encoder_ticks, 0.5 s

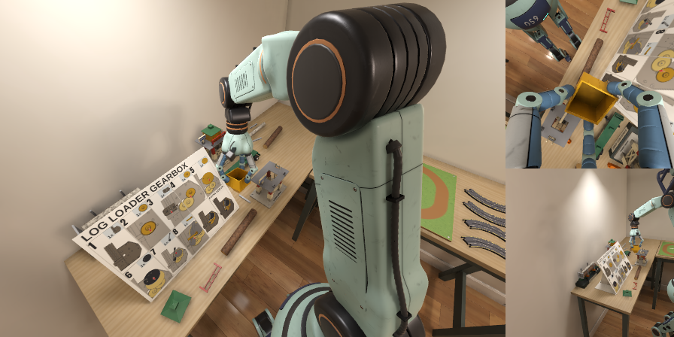R joints 1 17 99 9 73 -29, 413 32 246, -26 15 -96, 89 43 -17, 59, tips 0 -35 146, 35 17 146, -35 18 146. Torso joints 289. Base. Camera 42 174 719, 59 -31 -74, -46 -89 0
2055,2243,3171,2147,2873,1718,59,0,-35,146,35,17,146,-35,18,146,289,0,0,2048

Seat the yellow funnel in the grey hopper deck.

2197,2240,3193,2102,2767,1607,44,0,-33,145,26,16,144,-26,16,145,289,0,0,2048
